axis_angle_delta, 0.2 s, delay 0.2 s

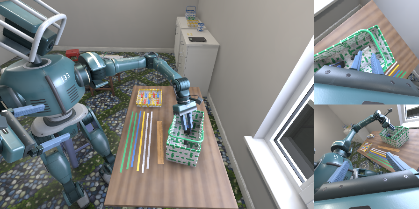R 383 -68 440, -27 89 -36, 92 13 -38, 110. L 525 418 184, 44 -16 -88, -18 -98 9, 27. Camera 821 -81 770, -56 54 -63, 69 72 1

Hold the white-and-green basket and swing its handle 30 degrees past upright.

right position: 0.0 0.0 0.0
left position: 1.0 -1.6 0.5; rotation: -0.22 0.03 0.97 16.9
